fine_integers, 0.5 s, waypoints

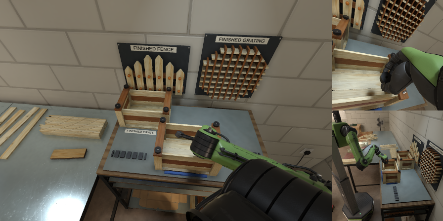R 331 -373 1099, 14 -2 -99, 36 -93 7, 24, tips 14 25 124, 23 64 125, 6 64 125, -10 43 56. Base. Head -35 47. Camera 117 -46 1685, 56 -39 -73, -58 -82 0
33113,-37276,109870,30330,5732,2107,2416,1424,2491,12376,2344,6429,12547,590,6384,12541,-980,4258,5578,0,0,0,-6134,8189

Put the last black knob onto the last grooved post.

32938,-37337,109863,30354,5745,2124,970,1565,3791,12125,2266,5864,12403,590,5584,12241,-975,4179,5656,-1,0,-1953,-6127,8191
